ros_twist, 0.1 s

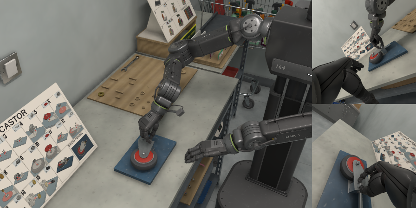R 552 -395 71, 0 1 -100, 92 -39 0, 0, tips 5 30 104, 22 45 105, 6 38 59, -8 35 52, -18 34 48. L 588 -168 117, 12 -26 -96, -41 87 -29, 81, tips 13 10 103, 18 -89 104, 3 -90 105, -11 -90 102, -24 -88 86. Base. Camera 1316 102 938, -68 -42 -61, -52 85 0

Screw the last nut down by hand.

right_twist: {linear: {x: 0.001, y: 0.004, z: 0.001}, angular: {x: 0.00, y: 0.00, z: 0.00}}
right_gripper: {position: 0.000}
right_thumb: {thumb_x: 0.044, thumb_y: 0.053, thumb_z: -0.009}
right_index: {index_x: -0.011, index_y: -0.066, index_z: -0.018}
right_middle: {middle_x: 0.000, middle_y: 0.000, middle_z: 0.000}
right_ring: {ring_x: 0.000, ring_y: 0.000, ring_z: 0.000}
right_little: {little_x: 0.000, little_y: 0.000, little_z: 0.000}
left_twist: {linear: {x: 0.000, y: 0.004, z: 0.000}, angular: {x: 0.00, y: 0.00, z: 0.00}}
left_gripper: {position: 0.081}
left_thumb: {thumb_x: 0.000, thumb_y: 0.000, thumb_z: 0.000}
left_index: {index_x: 0.000, index_y: 0.000, index_z: 0.000}
left_middle: {middle_x: 0.000, middle_y: 0.000, middle_z: 0.000}
left_ring: {ring_x: 0.000, ring_y: 0.000, ring_z: 0.000}
left_little: {little_x: 0.000, little_y: 0.000, little_z: 0.000}
cmd_vel: {linear: {x: 0.000, y: 0.000}, angular: {z: 0.00}}
